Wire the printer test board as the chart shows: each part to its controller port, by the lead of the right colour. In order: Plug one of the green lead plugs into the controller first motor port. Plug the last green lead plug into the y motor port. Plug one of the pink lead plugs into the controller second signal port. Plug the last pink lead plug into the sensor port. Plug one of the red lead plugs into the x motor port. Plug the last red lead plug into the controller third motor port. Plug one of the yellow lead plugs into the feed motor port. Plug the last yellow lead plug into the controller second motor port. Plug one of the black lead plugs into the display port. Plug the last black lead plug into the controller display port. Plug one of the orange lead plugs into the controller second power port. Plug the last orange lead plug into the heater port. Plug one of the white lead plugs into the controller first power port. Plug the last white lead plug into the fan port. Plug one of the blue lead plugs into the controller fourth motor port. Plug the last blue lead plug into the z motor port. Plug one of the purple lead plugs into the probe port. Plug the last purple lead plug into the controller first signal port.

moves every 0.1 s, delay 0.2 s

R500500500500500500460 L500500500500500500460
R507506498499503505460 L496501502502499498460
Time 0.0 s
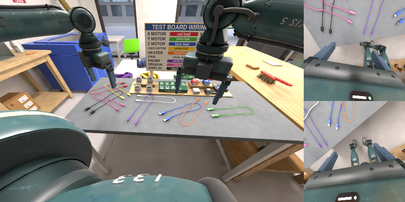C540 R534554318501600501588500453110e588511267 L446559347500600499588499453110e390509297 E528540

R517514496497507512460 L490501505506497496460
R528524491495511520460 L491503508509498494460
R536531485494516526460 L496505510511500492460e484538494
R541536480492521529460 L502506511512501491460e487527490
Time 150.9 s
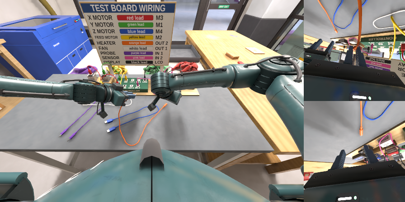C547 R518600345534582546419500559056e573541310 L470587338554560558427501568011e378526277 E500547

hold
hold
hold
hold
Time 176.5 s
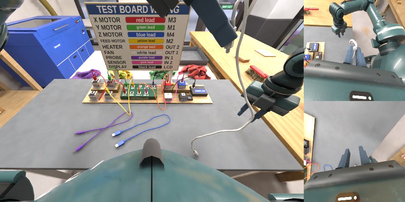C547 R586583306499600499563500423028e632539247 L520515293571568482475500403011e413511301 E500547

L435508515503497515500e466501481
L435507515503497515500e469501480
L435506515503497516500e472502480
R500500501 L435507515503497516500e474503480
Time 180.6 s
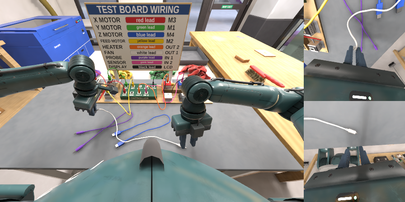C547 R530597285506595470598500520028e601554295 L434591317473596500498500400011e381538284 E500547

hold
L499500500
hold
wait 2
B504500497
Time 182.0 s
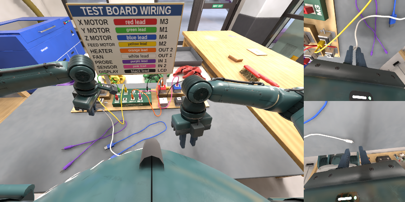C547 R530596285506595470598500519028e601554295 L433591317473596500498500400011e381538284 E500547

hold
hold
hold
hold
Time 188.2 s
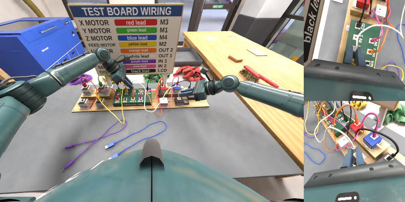C547 R537597354426557536544500590011e620553274 L469597368553585502505500400011e404554301 E500547

hold
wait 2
L500500500
L500503499
L501506499
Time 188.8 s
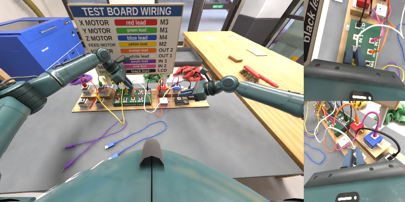C547 R536598354426557536544500590011e620553274 L469597368553585502505500400011e405554301 E500547

L501508500
L501510500
L500512500
L500516500
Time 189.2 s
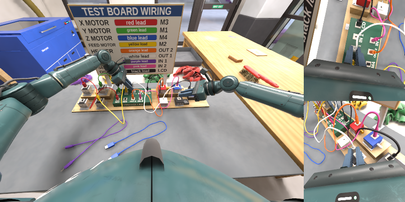C547 R536598354426557536544500590011e620553274 L470600368553585503505500400011e405555301 E500547

R500501501 L500520500
L500521499
L500520499
L500521499
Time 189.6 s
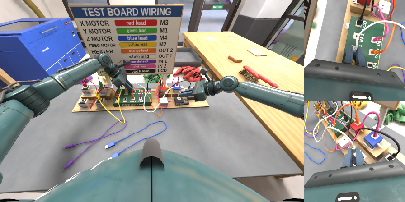C547 R536598355426557536544500590011e620553275 L470602369554584503505501400011e405557301 E500547

hold
hold
R501503502501500500500
R504505503502500499500
R504508503
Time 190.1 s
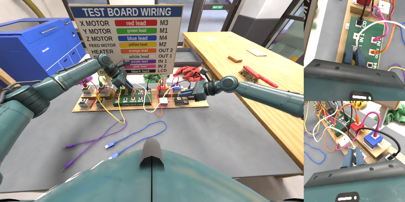C547 R536598355426557536544500590011e620553275 L470602369555584503505501400011e405557301 E500547

R502510503
R500512502500500500500
R500515502
R500518502
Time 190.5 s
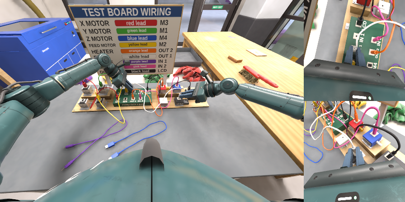C547 R538601355427557537544498590011e620555274 L470602369555584503505501400011e405557301 E500547

R501520502
R501519502
R501520502
hold
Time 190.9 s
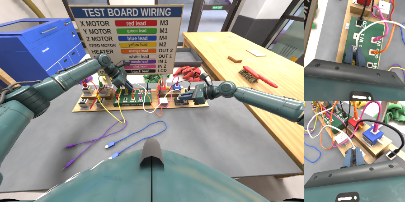C547 R538603355425554538544497590011e620557274 L470603369555584504505501400011e405558302 E500547

hold
R501515500 L499516500
R501511499497500496518 L499512500498500503518
R501510499497500497500 L499511500
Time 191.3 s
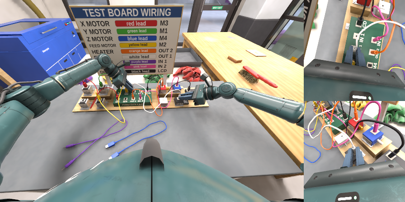C547 R538603355425554539544496590011e620557274 L470602370555583504506501400011e405558302 E500547

R500502501
hold
R499501497 L501502498
R503494495498500500500 L498493498
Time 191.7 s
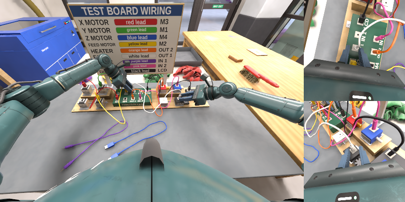C547 R538604354426556538544497590028e620556272 L469604369553585503506500400028e405557301 E500547

R509484493497500501500 L493481498499501500500
R514470492498500501500 L489466500499500500500
R516462492498501499500 L488458501
R514462494496506494500 L491456498499499503500
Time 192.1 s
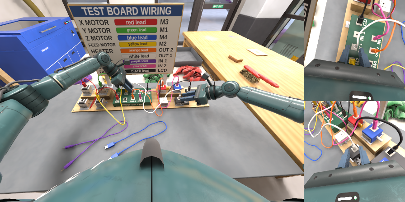C547 R541599352426557536544500590029e623553269 L467598368553585502505499400029e403554300 E500547

R511467495493512489500 L494460495499498507500e496475501
R508480494490518485500 L495474490500497511500e495477500
R507493493488522482500e497481510 L496488484499496513500
R507499491485525482500e492483518 L497497480498495514500
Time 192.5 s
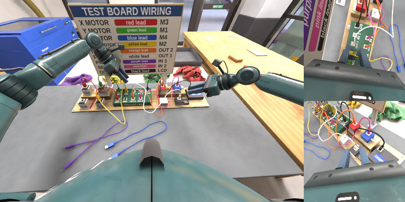C547 R547584349438567540555501583029e626543266 L463580366546589502508499400029e401544301 E500547

R508501489483526483500e488485525 L497500477498495515500
R508502488481527485500e483486528 L498500476498495515500e498493499
R506502486479527486500 L498500476498495515500e500492501
R505501485478526488500 L498500475497496515500
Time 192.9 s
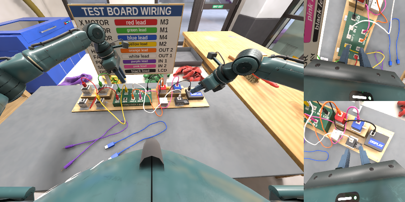C547 R550583344478591536585500553029e621537276 L462579356523597503516499401029e400539300 E500547

R505500484477526490500 L498499475497496515500
R504501483476527493500 L498499475496495514500
R502500482476527496500 L498500475496495514500
R500500482476526498500 L498499475496495515500e509485504
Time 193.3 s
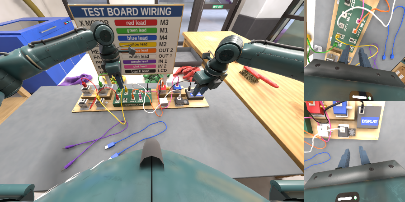C547 R552584338500599511598498520029e612533287 L461579346503600500523500403029e402536301 E500547

R499500483476526500500 L497499474496495515500e511479504
R499500484476527503500 L498498474495495515500e513478504
R497499484477527505500 L498499474495495514500e514480504
R496498485478526508500 L498500474495495514500e515482504
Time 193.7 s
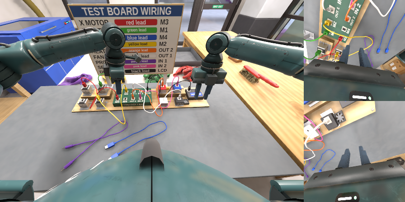C547 R552583330498597474598497480029e607534292 L460578335480598494530500405029e406528303 E500547

R496498485479526510500 L497501474494495514500e517483504
R496499489483522509500 L498501479495496512500e515486503
R497499493488517508500 L499500484496497509500e511490502
R497499496494509505500 L499500491e506495501
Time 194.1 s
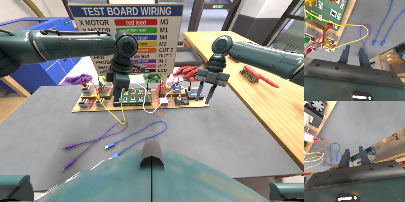C547 R550582323468580449581496442029e610538289 L459578323459590483538500408029e412520304 E500547

R499500498498503502500 L499500497499499501500
hold
L500501500500500500500
hold
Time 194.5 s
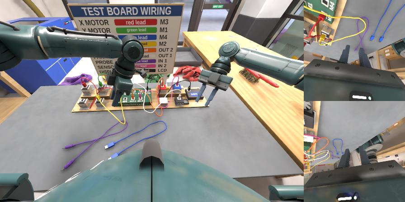C547 R550582322460575448576496436029e612540287 L458578320456588481540500408029e414519304 E500547

R500500500
B495504503
B487512509
B478519514
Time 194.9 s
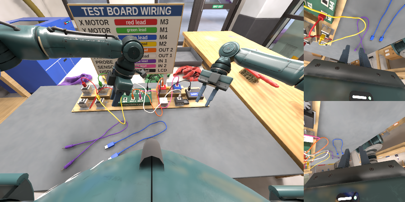C547 R550582322460575448577496436029e611540287 L458578320456588481540500408029e413519304 E500547

L498499499 B473523517
B475522516
B482516512
hold
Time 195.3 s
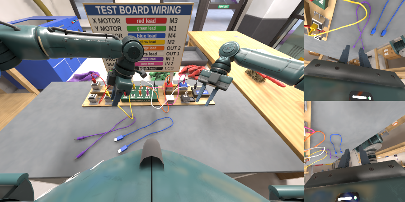C547 R550582322460576448577496436029e612540287 L459578321456588481540500408029e414519305 E500547

hold
hold
hold
hold
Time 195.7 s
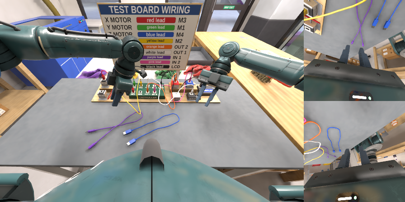C547 R550582322460575448577496436029e612540287 L459578321456588481540500408029e414519304 E500547

hold
hold
R491502497500501502500 L493501503e497494497
R480504493500502503500 L484502506500500501500e494488494
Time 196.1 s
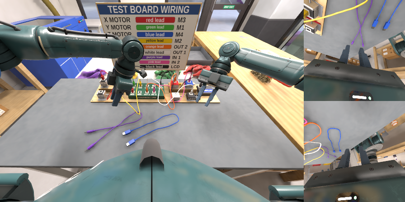C547 R550582322460575448577496436029e612540287 L459578321456588481540500408029e414519304 E500547

R464507487499504504500 L472504510499499502500e490484491
R451510482498505505527 L461505514499499503500e483490489
R443512479497506505500 L454506517499499503500e478500489
R441512478496507504500 L452506517499499503500e477506490
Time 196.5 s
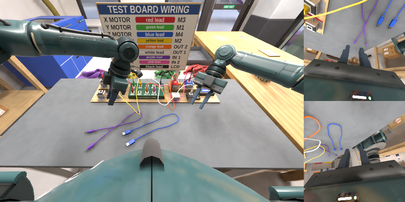C547 R535586317453572449573499432033e611542288 L447580325454586479541500409029e409514301 E500547

R440512477496507504500 L451506517499499503500e479505490
R440512477496507505500 L452506517499499503500
R440513478496507505500 L453506518499499503500
R440513479496507505500 L454507519499499503500
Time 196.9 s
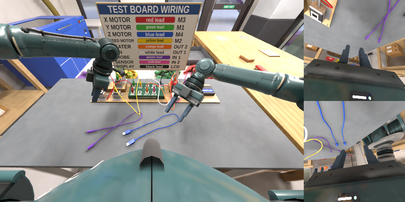C547 R512590308445567450567500426056e603548294 L429582331452584477542500409029e400516296 E500547

R443514479497507505500e472515515 L456509522499499503500
R449516481497506504500e472514513 L459510524499499503500
R465516488498505503500 L469509522499499503500
R481514494499504503500 L479507517
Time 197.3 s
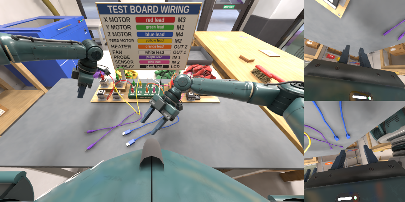C547 R487596299436560452560500420056e592555301 L409586340449582474544499410029e397520295 E500547

R493508498 L490503510500500502500
hold
R500500500500500500500
L501501500
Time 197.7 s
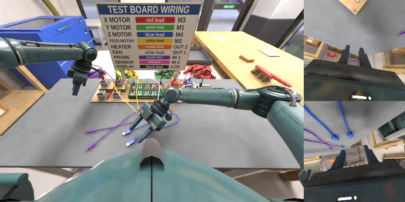C547 R479601296432557453557500418056e589559301 L401588346447580473545500411029e398523297 E500547

hold
hold
R500500501 L501500500
L502500500
R500500501
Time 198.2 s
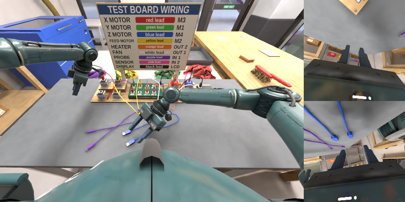C547 R479601296432557453557500418056e589559301 L401588346447580473545500411029e398523297 E500547

hold
hold
hold
R496507498500500500473
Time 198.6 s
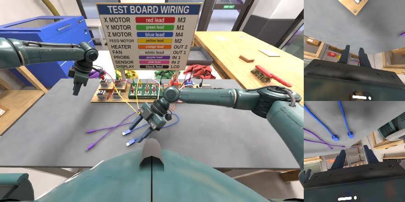C547 R479601296432557453557500418056e589559301 L401588346447580473545500411029e398523297 E500547

R493516497
R490525496
R490530496
R493525497
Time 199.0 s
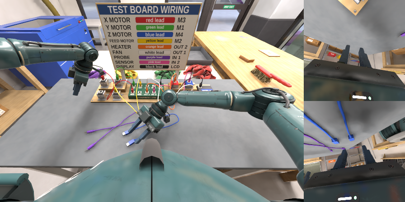C547 R477607295432557453557500418037e586562301 L401588346447580473545500411029e398523297 E500547

R497516499500500500472
R499507500
R501504499
hold
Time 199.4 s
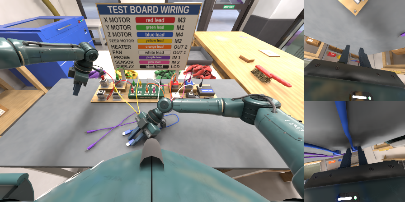C547 R474614295432556454557501418016e583567301 L401588346447580473545500411029e398523297 E500547

R502504497
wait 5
L499499500
hold
hold
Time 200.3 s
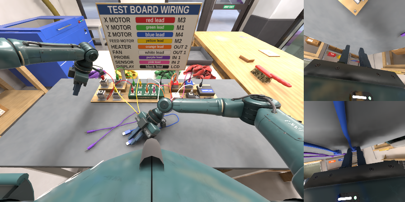C547 R474614295431556454556501417015e583567301 L401588346447580473545500411029e398523297 E500547

hold
R502496497499500498500 L509500499
R504488497499500497500e502487505 L519500497
R511478503e509482503 L534499493e512495506
R521475509 L547498489500500499500e517494509
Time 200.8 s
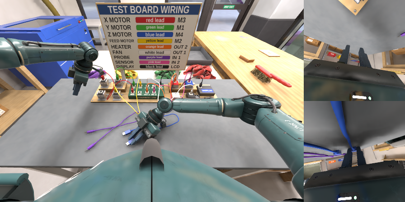C547 R475612294433557453556499417015e584564301 L405588346447580473545500411029e400522298 E500547

R533480515 L555500483e519496510
R542487519 L556504476500500499527e519499510
R546491521 L554508471e518500509
R546491521 L552510468e521502510
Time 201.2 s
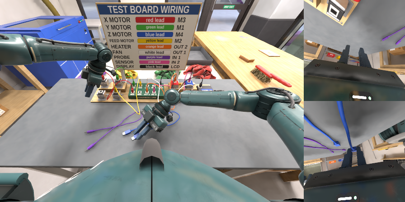C547 R486604299433558454556499417015e595558298 L424588340447581474545500410029e407521302 E500547

R546491521 L552511467
R546492521 L552510467
R546492521500499500500 L552510467
R546491521 L551511468e534506510
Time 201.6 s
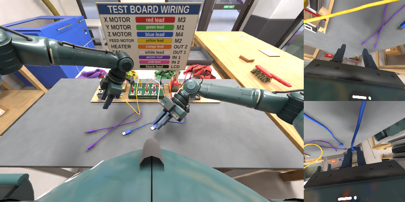C547 R509599310433557454556499417015e606555290 L450592324447580474544500410056e418522306 E500547

R546491521 L548512470500499499500e536507509
R545492520 L543514472e534510507
R536494516 L531514480
R525496511 L516513490
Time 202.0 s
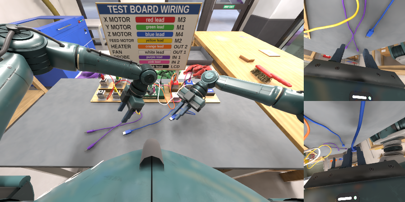C547 R527596318433557453557499418015e612552285 L469597313447580474545501411056e433526310 E500547

R513497506 L506508497500500499500
L501503499
hold
hold
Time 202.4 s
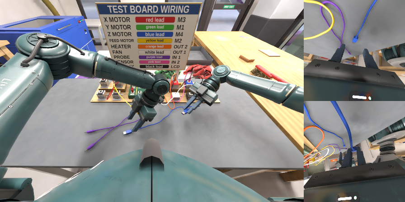C547 R537594322433557453557499418015e613551284 L476601308447581474545500411056e437528311 E500547

hold
hold
L496507498499502500473
L492514496499503500500
L489523495500505500500
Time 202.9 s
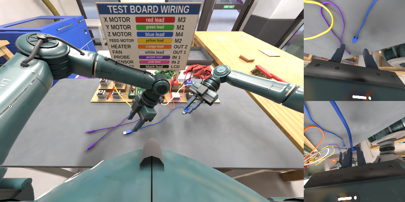C547 R536594322433558453557499418015e613551284 L475602308447581474544500410053e436529311 E500547

L489528495500507500500
L492524496500506500500
L497515498500504500472
L500507500
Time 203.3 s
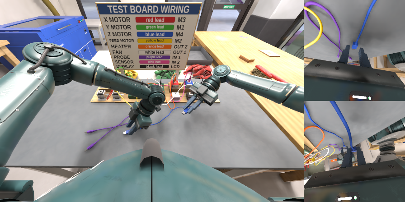C547 R536594322433558453557499418015e613551284 L471613306445580478536500407029e435534311 E500547

hold
L500503500
hold
hold
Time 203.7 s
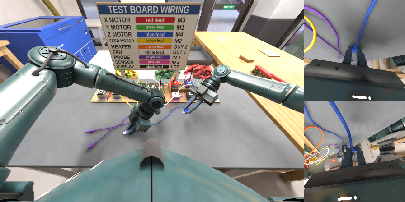C547 R536594322433558453557499418015e613551284 L470614306444580479535500406015e435535312 E500547

R498497503502496499500 L499493499500500499500e496490499
R495492505504491496500e488492515 L497482499501500497500
R490484508508482492500e477482526 L495468504502501494500
R486479511512475490500 L493460509504502490500
R483478512514471489500 L490458513505503486500
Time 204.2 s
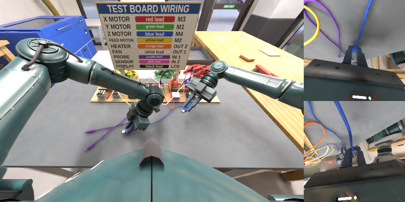C547 R534590324444564448568500427015e608548291 L469606306448583481534500406015e431528311 E500547

R481479513515471490500 L488458516505504483500
R476483512517470492500 L485461518505504482500
R472487511518470494500 L482465520506505481500
R469490511518470496500e459478516 L476473522505505481500
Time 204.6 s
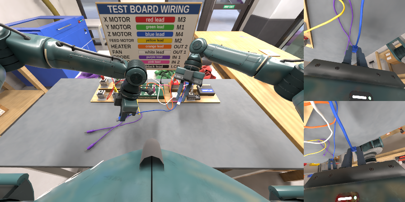C547 R525581329479583448593501464015e590538304 L464588313470595490529499404015e410518303 E500547

R468490512519470498500 L470480524505504482500
R466490513519470500500 L466485526505504482500
R465490512519470503500 L465487526504505481500
R464490512518470505500 L464488526504505481500
